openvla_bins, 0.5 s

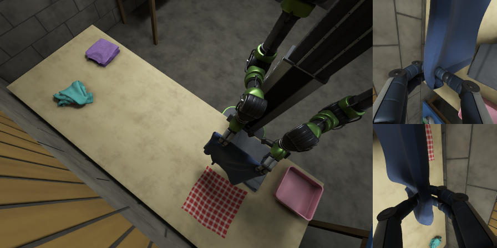R 160 85 811, -47 76 44, -37 29 -89, 3, tips 0 -26 144, 12 -6 144, -12 -6 144. L 327 195 797, -48 76 45, 37 -29 88, 3, tips 0 7 143, 12 -13 146, -12 -14 146. Base. Camera 1113, 8 -35 -93

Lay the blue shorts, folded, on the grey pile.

128 128 128 128 128 128 0 128 128 128 128 128 128 128 128 128 128 128 128 128 128 128 0 128 128 128 128 128 128 128 128 128 119 192 128
